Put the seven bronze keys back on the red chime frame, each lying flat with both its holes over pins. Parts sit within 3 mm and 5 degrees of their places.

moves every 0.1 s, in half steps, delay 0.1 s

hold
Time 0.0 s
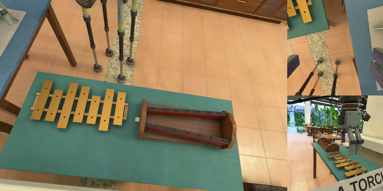C565 R366639390506599488406509533120e361613481

Re495510496
Re488522488
hold
hold
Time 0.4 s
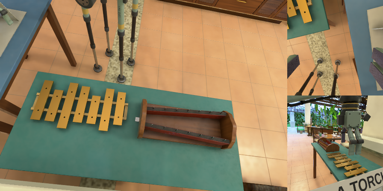C565 R366639390506599488406509533120e360615480

hold
hold
B500502500
B500507500
B500513500
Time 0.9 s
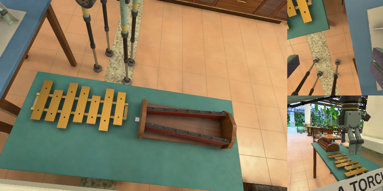C565 R366639390506599488406509533120e360616479

B500519500
B500524500
B500529499
B500533499
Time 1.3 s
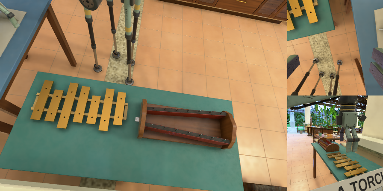C565 R375639386506599488406509533120e370616475

B500536499
B500538500
B500541500
B501543500
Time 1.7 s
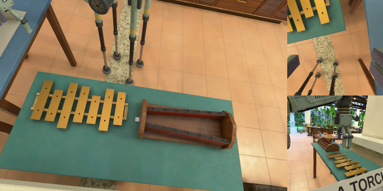C565 R388639380506599488406509533120e380616471

B501543499
B500544499
B500542499
B500541500
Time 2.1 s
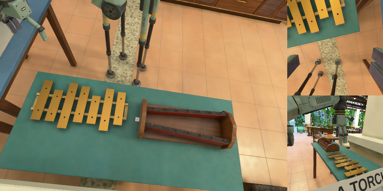C565 R405639373505599488406509533120e397616464

B500539500
B500537499
B500533499
B500528500
